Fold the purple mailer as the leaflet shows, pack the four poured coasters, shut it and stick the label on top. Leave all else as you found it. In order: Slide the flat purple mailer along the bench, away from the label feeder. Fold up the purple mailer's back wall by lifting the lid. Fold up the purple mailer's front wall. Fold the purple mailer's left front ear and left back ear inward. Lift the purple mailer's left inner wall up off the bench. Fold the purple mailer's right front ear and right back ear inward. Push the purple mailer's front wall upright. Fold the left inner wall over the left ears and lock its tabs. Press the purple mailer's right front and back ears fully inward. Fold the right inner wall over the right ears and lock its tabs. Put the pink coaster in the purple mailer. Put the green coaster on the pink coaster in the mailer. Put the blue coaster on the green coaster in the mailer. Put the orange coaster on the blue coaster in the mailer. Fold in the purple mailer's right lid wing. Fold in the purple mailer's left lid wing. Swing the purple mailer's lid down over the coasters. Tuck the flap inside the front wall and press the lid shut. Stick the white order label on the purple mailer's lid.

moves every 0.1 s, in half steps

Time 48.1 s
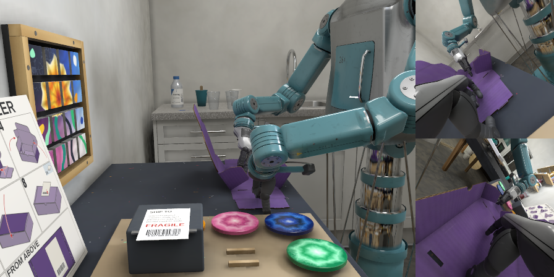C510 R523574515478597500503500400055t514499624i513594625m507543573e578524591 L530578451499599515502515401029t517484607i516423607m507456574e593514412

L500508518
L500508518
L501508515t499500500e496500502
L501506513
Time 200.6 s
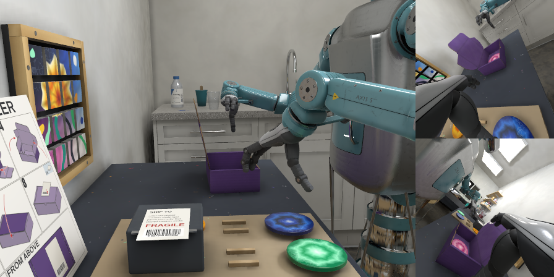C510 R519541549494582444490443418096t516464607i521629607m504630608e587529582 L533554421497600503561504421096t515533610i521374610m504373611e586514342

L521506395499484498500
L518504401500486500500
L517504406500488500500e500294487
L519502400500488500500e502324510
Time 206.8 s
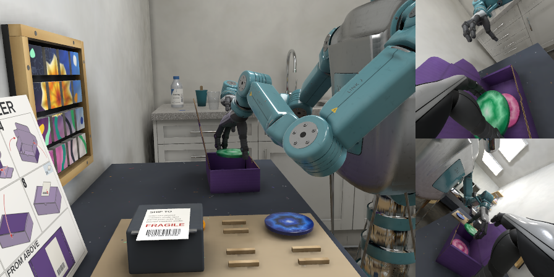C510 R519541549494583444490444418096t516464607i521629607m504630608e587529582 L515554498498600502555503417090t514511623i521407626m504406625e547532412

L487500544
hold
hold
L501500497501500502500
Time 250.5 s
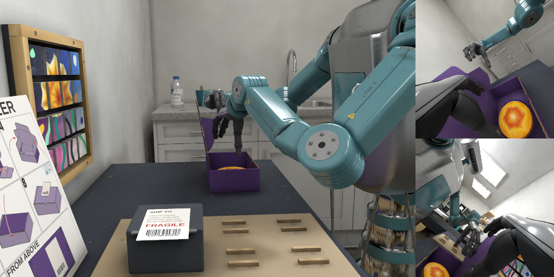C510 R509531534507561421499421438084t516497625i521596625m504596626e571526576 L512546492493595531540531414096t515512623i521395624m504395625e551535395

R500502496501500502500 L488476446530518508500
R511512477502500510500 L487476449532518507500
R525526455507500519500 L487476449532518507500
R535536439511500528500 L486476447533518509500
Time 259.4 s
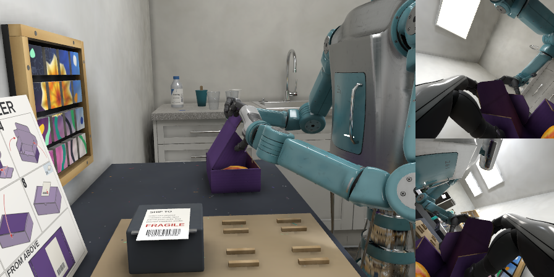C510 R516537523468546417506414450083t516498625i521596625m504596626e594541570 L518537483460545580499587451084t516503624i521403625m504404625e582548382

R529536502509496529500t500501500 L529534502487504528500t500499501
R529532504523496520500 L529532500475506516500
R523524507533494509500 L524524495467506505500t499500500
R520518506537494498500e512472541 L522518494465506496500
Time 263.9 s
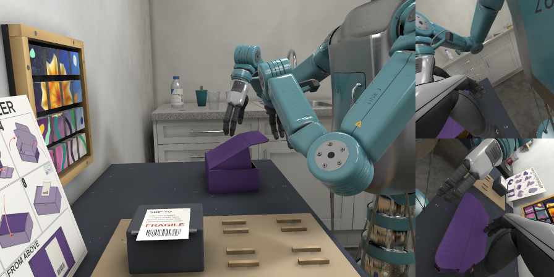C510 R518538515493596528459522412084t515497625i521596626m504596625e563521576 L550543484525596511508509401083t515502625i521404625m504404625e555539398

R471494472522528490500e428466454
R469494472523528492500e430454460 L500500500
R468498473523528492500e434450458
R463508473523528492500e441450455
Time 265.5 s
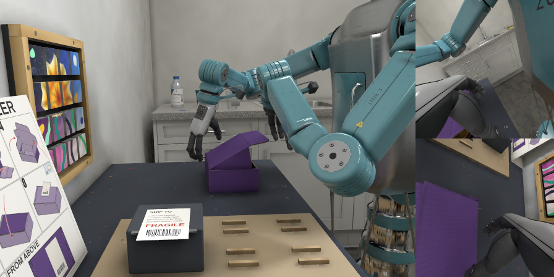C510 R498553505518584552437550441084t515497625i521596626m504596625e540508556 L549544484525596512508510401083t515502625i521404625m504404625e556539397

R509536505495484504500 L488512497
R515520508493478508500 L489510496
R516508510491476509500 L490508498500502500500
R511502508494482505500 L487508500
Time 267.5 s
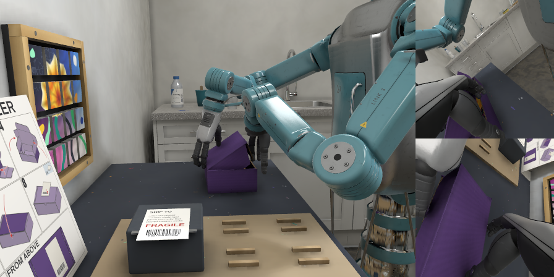C510 R499558507505585553448547429086t514496624i522596625m504596625e543510561 L533559483503599510504509401083t515502625i521404625m502403625e557539393

Rt505503501i502496501 L493498499m498500500
Rt505504501
Lm499500500
Rt505505501
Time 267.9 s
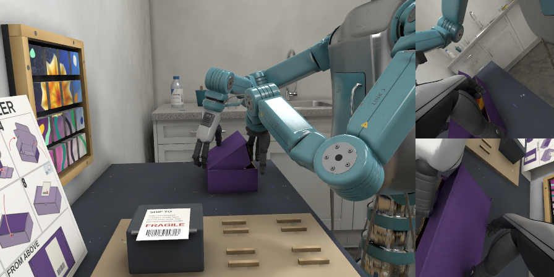C510 R499558507505585553448547429086t514495624i522596626m504596625e544510561 L532559483500600509504509401083t515502625i521404625m502403625e557539393

L496498500501500506500m500501500
R504504503499502498500t505506501i501497500 L494500501500500518500
R504506503496504502500 L494500501499500527500
R506506504492504506500t505506501 L497502499500500529500m499500500
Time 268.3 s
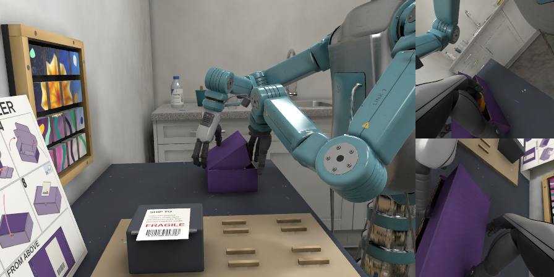C510 R499558507506585552446546429086t514495624i522596625m504596625e544510561 L531560483487599509502509400083t515502625i521404625m504404625e558539392

R506508504488504508500t506507501i500497500 L500500500500498529500m499500500
R506510504488506508500i500497501 L503500501500498524500
R509512505486506509500t506508501 L504498503501498522500
R508510503486506509500i500498501 L504500500500498520500
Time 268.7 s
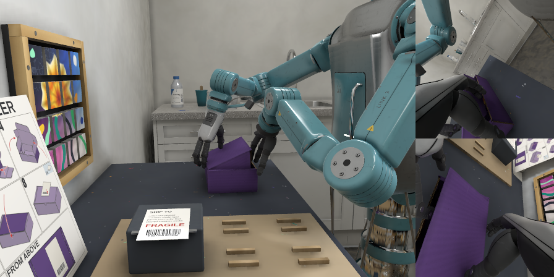C510 R500559508502589545441538428084t515497624i522596626m504596625e547512565 L531560483471595509501509400083t515502625i521404625m504404625e561541391

R506510504486506509500 L509496500m499499500
R506512504487504510500i500498500 L515490499500500500500
R506512504485504511500t505507501 L521486501501500493500
R506514504485504511500t505507502i499498500 L521486501501498488500
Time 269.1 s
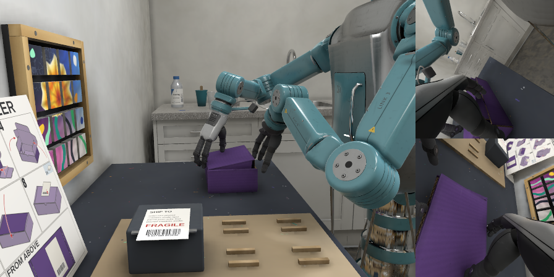C510 R501560508497593537437527427083t516498624i521595625m504596625e552514570 L535558483471595509501509400083t515502625i521404625m503403625e562541391

R505512502485502511500 L523488502500500487500
R505510502485500511500t503506501 L523488502500500487500m501500500
R505510502485500511500 L518490500500500491500
R504512503486500513500t503504500i501499500 L509494500500500496500
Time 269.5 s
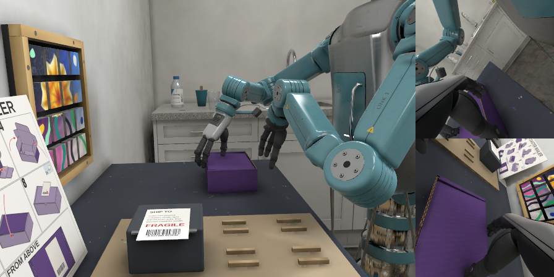C510 R501561508489595528435515426082t516499625i520595625m504596625e557515575 L539556483478597509502509400083t515502625i521404625m504403625e561542392

R504512503489500510500t502504500
Rt503504501i501500500
R501504502497504499500t503505501 L498502501
R497484499502512495500i501501500
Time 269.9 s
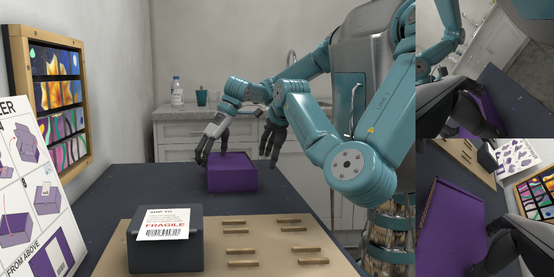C510 R501561508489596527433513427081t516500625i521595625m504596625e559516576 L539556483479597509502509400083t515502625i521404625m504403626e561542392

R495462494506516493500
R491448491509516491500t500499500
R495458494507514492500t498496499
R496480497t497496499
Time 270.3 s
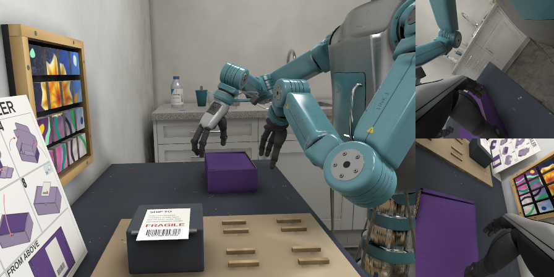C510 R500552507498595532427520435081t517500625i522596625m504596625e552513571 L539556483479597509502509400083t515502625i521404625m504403626e561542392

Rt498497499
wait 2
Li500499500m500501500
Lt500503499i498497500m500514498
Lt500506499i496493499m500540482
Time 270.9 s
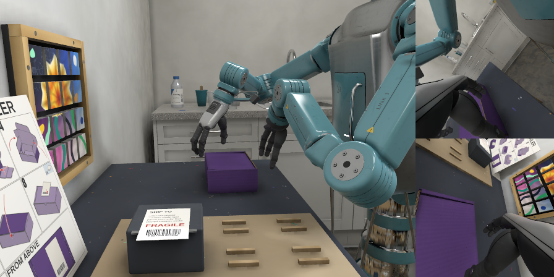C510 R500552507498595532427520435083t516498624i522596625m504596625e552513571 L539556483479597509502509400082t515503625i521403625m504407625e561542392

Lt500508499i495492499m501546463
Lt500508499i496494499m502535454
hold
Lm501504485
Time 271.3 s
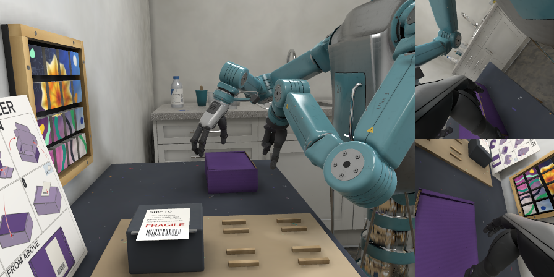C510 R500552507498595532427520435083t516498624i522596625m504596625e552513571 L539556483479597509502509400071t515512623i516394624m506456579e561542392

Lm501501495
hold
R493494503t500507500i499494500m500494500 L485498496501500506500t500490501i500505501m500500499
R477482508t500513500i499488500m500488500 L458498491502500519500t500484502i500511502
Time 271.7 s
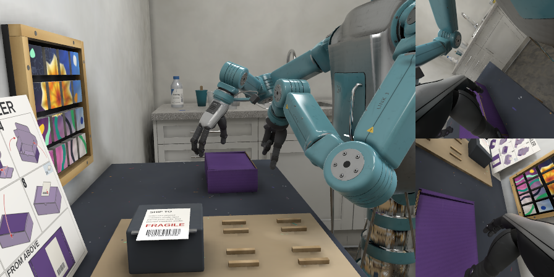C510 R500551507498595532427520435081t516499624i521594625m504595625e551513571 L538556483477597509502510400069t515510623i516396624m506457574e561541392

R466476512497494499500t500513500i500488500m500488500e488476503 L435498484501502530500t500485501i500511501
R462478509492484497500t499513500i500488500m500488500 L425494482502502537500t500488500i500513500
R467486509489478496500t499512500i500488500m500488500 L424492478501504539500t500489500i500511500
R473494504489476496500t500501500i500499500m499500500 L423488477501504539500t500487500i500512500
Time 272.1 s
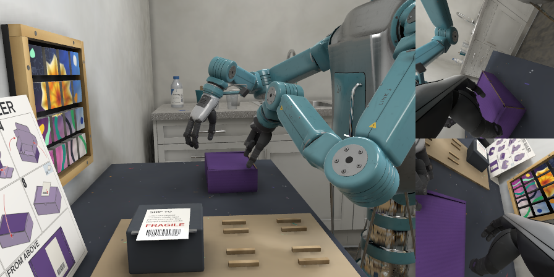C510 R493547509497596528434519428048t515515624i521578625m504579625e550509572 L523555479454588511497511401042t515492625i516412625m506457574e559539386

R477498502489474494500t501505500i500497500m500499500 L425486473498504538500t500488500i500512500
R478498501487474495500t500501500i500497500m500496500 L427484472496504539500t500491500i500512500
R478498501487474495500t500503500m500495500 L432480472496506539500t500499500i500502500
R478498501487474495500t500502500m500495500 L434478472496506539500t500494499i500506499m500500498
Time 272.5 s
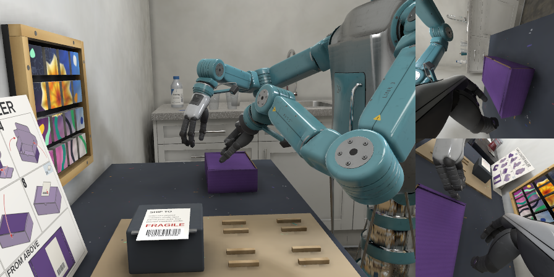C510 R488547509496598518449514415042t515518624i521574625m504575625e550508572 L506550474432572512491507401025t515481625i516425626m506457574e557535380

R478498501487474495500t500505500i500497500m500499500 L436478468496506537500t500499500i500502500m500500501
R478500501489474494500t500501500i500499500m500499500 L440474466494506538500t500498500i500504500m500500501
R478500501489474496500t500503500i500498500m500499500 L442472465492506539500t500494499i500508499m500500498
R480498500489476496500t500499500i500501500 L444472466491508537500t499500500i499500500m500499500
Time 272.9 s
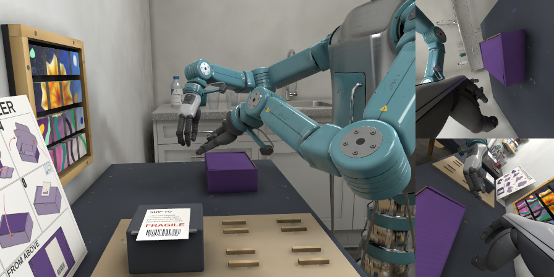C510 R483547509497600509467507406037t515521624i521572625m504574625e547508569 L492544467415551512485499401019t515478624i516429625m506457574e557530373

R480498500489476494500 L448472465491508537500t500501500m500500501
R478500501489474494500 L451474461488508536500
R483500501492480497500 L453472460488508536500i500499500
R492500502 L455472461488508535500
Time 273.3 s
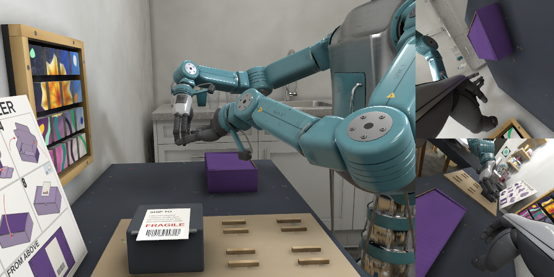C510 R479547509499600500483500401038t515520624i521573625m504573625e543507564 L481537459405528515481487403021t515478624i515428625m506457575e556524367

R498500501500498500500 L460472461486508535500
L463474460484508536500
L466476456483510534500
L468476455482510533500
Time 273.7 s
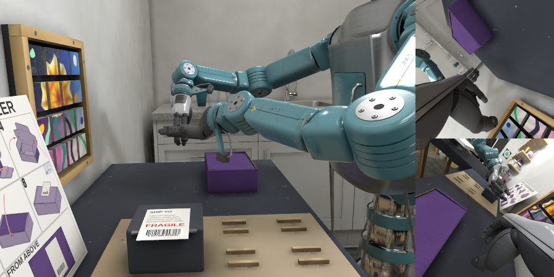C510 R479547509500600500484500401038t515520624i521573625m504573625e543507563 L473531451402504519480471406021t515479624i515428625m506457575e555517360

L470478455482510533500
L472480455482510533500
L475484452480510532500
L479486450479510530500
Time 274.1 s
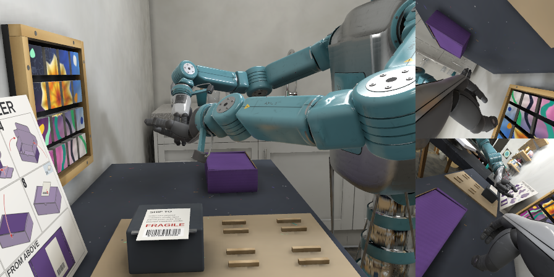C510 R479547509499600500484500401038t515520624i521573625m504573625e543507563 L467526441405485527482454413021t515479624i515428625m506457575e556510355

L480488448476510529500
L482492447476510529500
L485496445475512527500
L489500443474512525500
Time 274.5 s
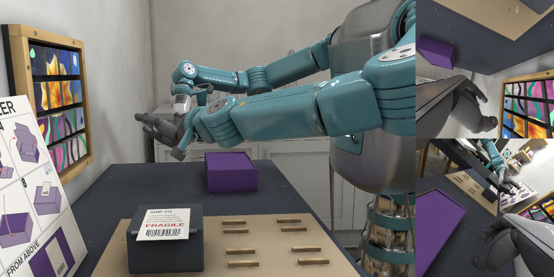C510 R479547509499600500484500401038t515520624i521573625m504573625e543507563 L464523431413471539487437424021t515479624i515428625m506457575e557502350

L491502438473512526500
L496506435472512524500
L499510432470512521500
L502514428470512521500
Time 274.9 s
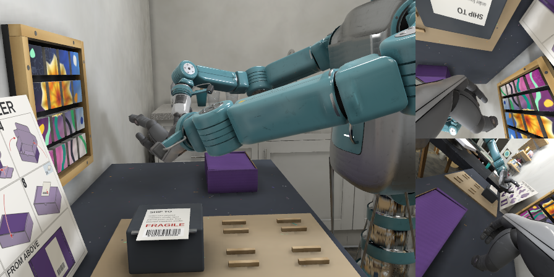C510 R479547509499600500484500401038t515520624i521573625m504573625e543507563 L463524418422466553494421439021t515479624i515428625m506457575e560496346

L504518425469514519500e515476484
L509522421468514517500e513474485
L515524414467516515500e517480485
L522528410468516511500
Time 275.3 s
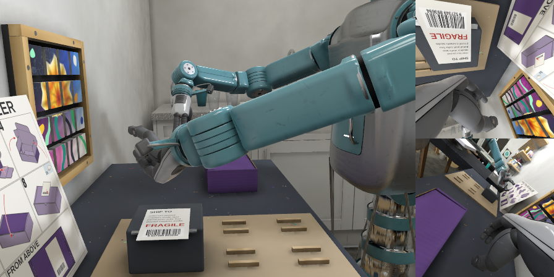C510 R479547509500600500484500401038t515520624i521573625m504573625e543507563 L466529401433470568499408460021t515479624i515428625m506457575e563492343

L528530405467516509500
L533532401468516506500
L539534400469516504500
L544532402470516501500
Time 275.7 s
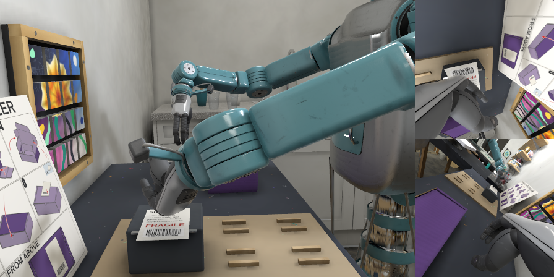C510 R479547509499600500484500401038t515520624i521573625m504573625e543507563 L473536381443485581501402482021t515479624i515428625m506457575e568490340

L550528404472516498500
L553524406474514497500
L548530420478512495500
L537542438482512495500
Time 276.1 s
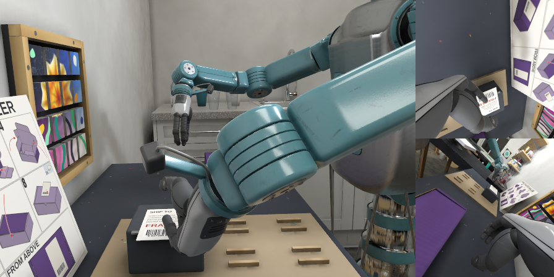C510 R479547509499600500484500401038t515520624i521573625m504573625e543507563 L484543362452502588498400501021t515479624i515428625m506457575e572488338

L516552468488508497500
L495554498
L486542513
L491520509
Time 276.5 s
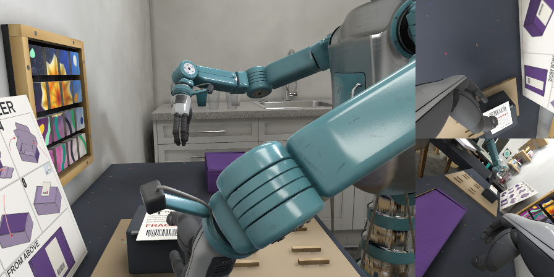C510 R479547509500600500484500401038t515520624i521573625m504573625e543507563 L485553359455508589497400507021t515479624i515428625m506457575e568493340

L497504504
hold
hold
R500500500 L493506512t500495500i500504500e491494504
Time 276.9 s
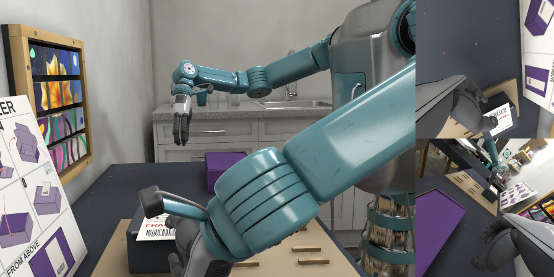C510 R479547509499600500484500401038t515520624i521573625m504573625e543507563 L485554360455508589497400507021t515479624i515428625m506457575e568493340

L486510527499498498500e487496506
L482508533i500504500
L485506529t500496500i500505500
L485504529t500496500
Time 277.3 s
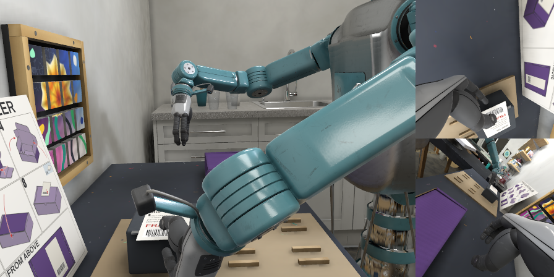C510 R479547509499600500484500401038t515520624i521573625m504573625e543507563 L482556365455508589496400507014t515473624i515432625m506457575e566493342

L486504527t500496500i500505500
L492502517t500496500i500505500
Lt499496500i500505500
L500500500t499496500i500505500
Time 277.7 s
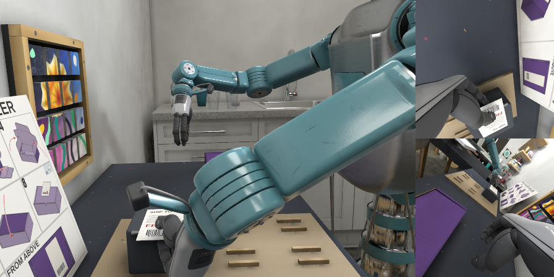C510 R479547509499600500484500401038t515520624i521573625m504573625e543507563 L480556369454508589496400507006t515468624i516438626m506457575e564493342

Lt500496500i501505500
Lt500496500i501505500
Lt500496500i500505500
Lt500496500i500505500
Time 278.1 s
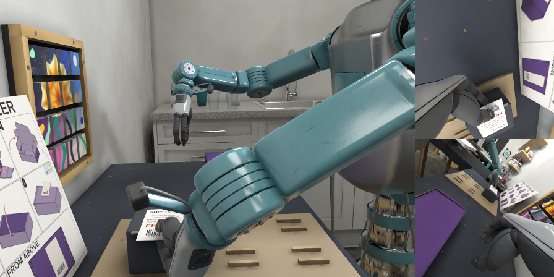C510 R479547509499600500484500401038t515520624i521573625m504573625e543507563 L480556369454508589496400507000t515464624i516444626m506457575e564493342

Lt500496500i501505500
Lt500496500
Lt500495500
Lt500496498i500506498m500500499
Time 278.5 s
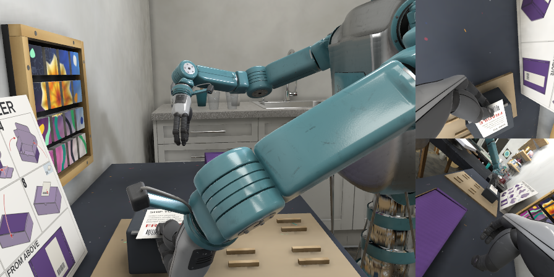C510 R479547509499600500484500401038t515520624i521573625m504573625e543507563 L480556369455508589496400507000t515460625i517447626m506457575e564493342

Lt501492497i501511496m500500497
Lt501488495i502515494
Li502513495m500500497
L499496498t501487495m500500497
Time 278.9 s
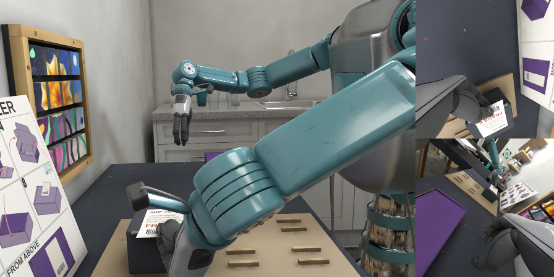C510 R479547509499600500484500401038t515520624i521573625m504573625e543507563 L480556369455508589496400507000t515460624i517450625m506457572e564493342

L500480496503500501500m500500497
L499462489505500502500m500500497
L499446474513498500500
L494438472522500501500m500500497
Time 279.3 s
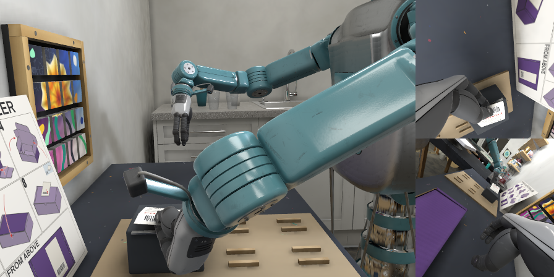C510 R479546509499600500484500401038t515520624i521573625m504573625e543507563 L479549367454504589496400503000t515459624i517449625m506457568e566491341

L472446506522498505500
L450460552517496508500t502488496m500500497
L438472580513494509500
L441478590511494508500m500499498
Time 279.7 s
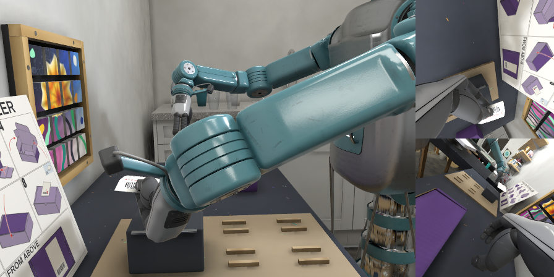C510 R479547509499600500484500401038t515520624i521573625m504573625e543507563 L471539374452490587501401489000t515459624i517449625m506456565e561492344

L444480593510492506500e469500519
L448478595510492506500e470498521
L453478597510492506500e473500522
L458476599511492504500
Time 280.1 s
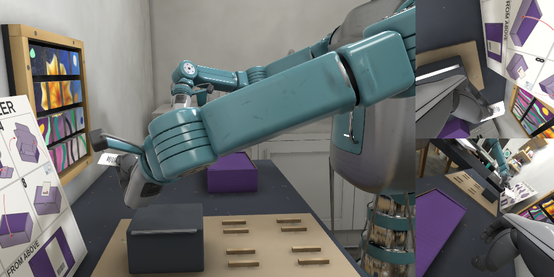C510 R479546509499600501484500401038t515520624i521573625m504573625e543507563 L459534394449482584507402482000t515459624i517449625m506456564e555492349

L463474599510490502500
L466472602512490501500
L472472604512490501500
L474474605511490499500
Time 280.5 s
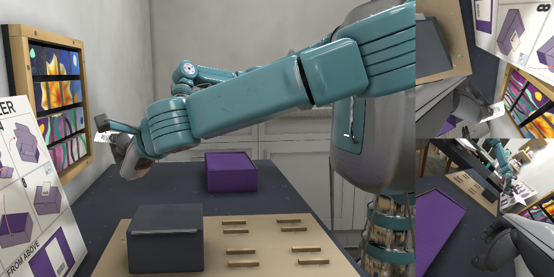C510 R479547509499600501484500401038t515520624i521573625m504573625e543507563 L452528416443474578509404475000t515459624i517449625m506456564e549493354

L480474607512488497500
L487476608514486496500
L494480609513484494500
L499484611511482490500
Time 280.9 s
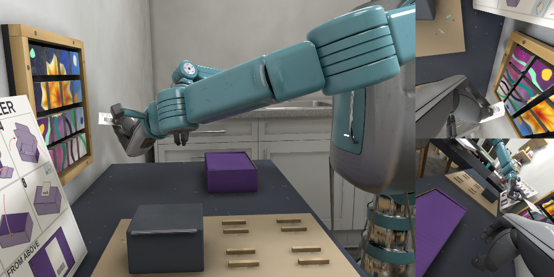C510 R479547509500600501484500401038t515520624i521573625m504573625e543507563 L448523438435469570509406467000t515459624i517449625m506456564e541492362

L507488614510480489500
L515496612508476485500
L523508604507472481500e458464571
L529516595504470480500
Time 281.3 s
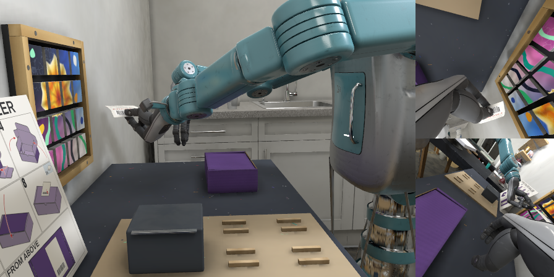C510 R479547509500600501484500401038t515520624i521573625m504573625e543507563 L451522461421473556505408462000t515459624i517449625m506456564e532485375

L537528578501468479500
L541532563497466479500
L544538546493466481500
L547538533492466484500
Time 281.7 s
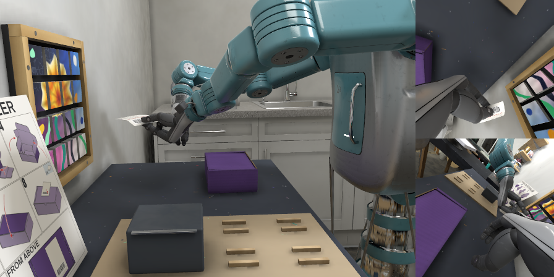C510 R479546509499600501484500401038t515520624i521573625m504573625e543507563 L459529474408486535501407464000t515459624i517449625m506456564e527482391

L550540521491466485500
L551538514487466486500
L554534506486466489500
L556532502484466490500
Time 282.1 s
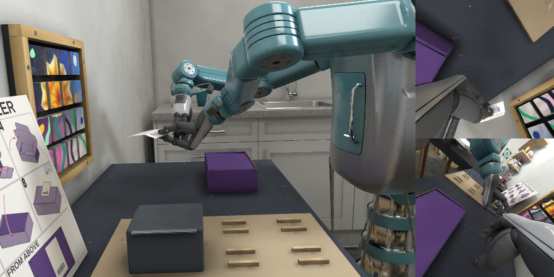C510 R479547509499600501484500401038t515520624i521573625m504573625e543507563 L469538477401497513499404472000t515459624i517449625m506456564e525484403

L559528494483466492500
L560524492480466494500t503487495m500499499e504512560
L565518487479468497500e507518561
L567510486479468499500e511540546
